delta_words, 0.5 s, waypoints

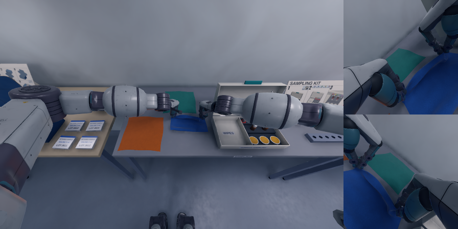R 214 625 508, 0 100 1, -22 -1 98, 0, tips 20 47 153, 31 61 154, 6 62 154. L 12 624 520, 0 100 1, -34 1 -94, 0, tips 21 -50 153, 31 -60 154, 6 -59 154. Base. Head 0 50. Camera 672, 0 77 64, 100 0 0

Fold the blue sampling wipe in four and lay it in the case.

R right 1 down 16 near 20t505530488i497480491m501491496 L down 16 near 20t504471487i497519491m500508495 B500500500 E500500
